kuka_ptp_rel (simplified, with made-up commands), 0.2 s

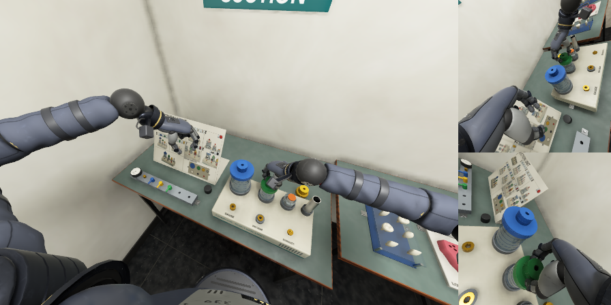R joints 68 45 -87 118 43 -60 50, 484 -86 946, -1 0 -100, 85 52 -1, 34, tips 14 22 124, 24 71 125, 6 70 125, -10 42 56, -22 42 51. L joints 93 72 -91 117 96 -55 -7, 478 240 1081, 0 0 -100, -64 77 0, 34, tips 15 -22 125, 24 -71 125, 7 -71 126, -10 -41 65, -21 -39 60. Torso joints 760. Base. Camera 126 15 1471, 67 13 -73, 19 -98 0

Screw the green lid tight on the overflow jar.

R: PTP_REL {A1 -3.24, A2 -4.97, A3 2.53, A4 1.45, A5 -8.52, A6 -16.63, A7 20.49}
R: GRIP(18.8)
L: PTP_REL {A1 0.03, A2 0.03, A3 0.01, A4 0.10, A5 -0.05, A6 -0.01, A7 0.08}
L: GRIP(33.5)
